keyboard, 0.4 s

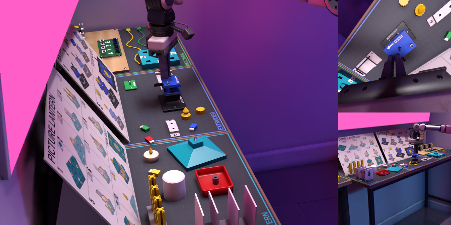R -56 676 1464, 0 100 -1, -34 -1 -94, 7. Camera 763, -3 48 88, 100 7 0

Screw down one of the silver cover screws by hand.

> k1 e50 x7
